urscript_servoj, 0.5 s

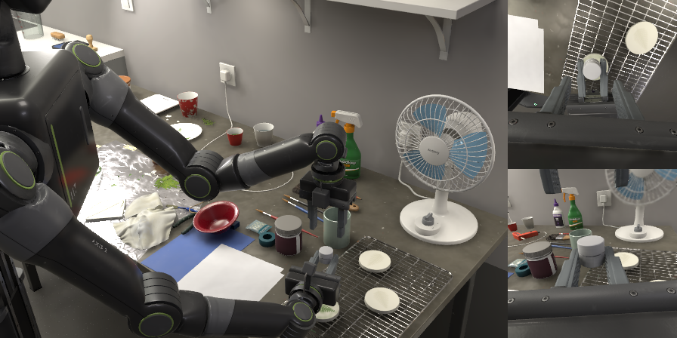R joints 30 -9 38 100 -54 63, 615 90 133, 43 91 -1, 91 -43 0, 30. L joints 48 -7 69 0 -114 -107, 616 91 221, 0 0 -100, 84 -53 0, 54. Torso joints 804. Camera 462 -904 945, 0 87 -50, 100 -3 -5
servoj([0.5321, -0.1614, 0.6705, 1.7479, -0.9388, 1.0947]) # right
rq_move(185) # right
servoj([0.8344, -0.1169, 1.1991, -0.0032, -1.9977, -1.8676]) # left
rq_move(129) # left
set_torso([0.804])

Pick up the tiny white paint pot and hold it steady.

servoj([0.5560, -0.1577, 0.6053, 1.7867, -0.9437, 1.0405]) # right
rq_move(255) # right
servoj([0.8192, -0.1195, 1.1746, -0.0094, -1.9605, -1.9771]) # left
